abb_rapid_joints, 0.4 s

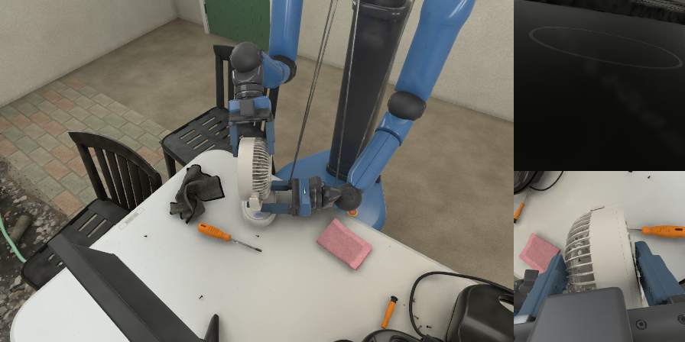R joints -16 8 123 18 -84 -8, 547 -9 220, 58 49 -65, 55 -83 -14, 75. L joints -3 1 72 101 -55 70, 540 14 47, 55 -83 -2, 83 55 0, 65. Torso joints 616. Camera 951 349 754, -50 -44 -75, -61 79 -6
T_ROB_R: MoveAbsJ [-16.1,8.1,122.5,18.3,-84.4,-7.7], vmax, fine, tool0;
T_ROB_R: g_MoveTo 74.6;
T_ROB_L: MoveAbsJ [-2.7,1.2,72.0,100.6,-55.2,70.3], vmax, fine, tool0;
T_ROB_L: g_MoveTo 64.6;
Set_torso [616.1];

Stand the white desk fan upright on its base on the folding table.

T_ROB_R: MoveAbsJ [-16.1,8.3,121.5,18.2,-84.3,-7.7], vmax, fine, tool0;
T_ROB_R: g_MoveTo 65.6;
T_ROB_L: MoveAbsJ [2.9,-2.3,76.9,97.6,-60.3,73.0], vmax, fine, tool0;
